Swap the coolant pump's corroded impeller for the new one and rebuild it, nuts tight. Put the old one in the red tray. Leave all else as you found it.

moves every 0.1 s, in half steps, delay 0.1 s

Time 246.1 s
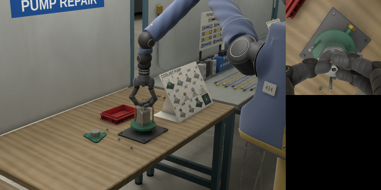C519 R502682738500600500600500496002t500485659i515505657m485515661e581520756

R500476498
R500486498
hold
hold
R502476488
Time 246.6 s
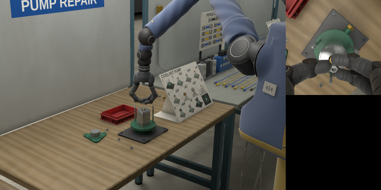C519 R502678738500600500600500496002t500485659i515505657m485515661e583518755

R502456470e510490496
R504460438e500496498
R507482408e478508500
R505496394e462516502
R501500390e454522502
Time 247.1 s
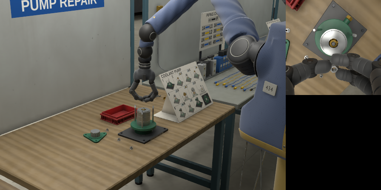C519 R502672726499600500600501496002t500485659i515505657m485515661e584516754

R503506390e448530504
R505514390
R507530396
R505548404
R504564414
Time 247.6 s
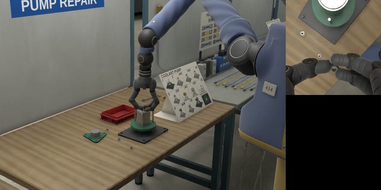C519 R503676699500600500600500496002t500485659i515505657m485515661e570523754

R504574422
R502582428
R504586438
R504592456500500500500
R504592472
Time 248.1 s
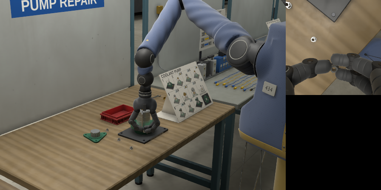C519 R504698678500600500600500496002t500485659i515505657m485515661e542549754

R504582486
R504566494
R504550498
R504536500
R502518500
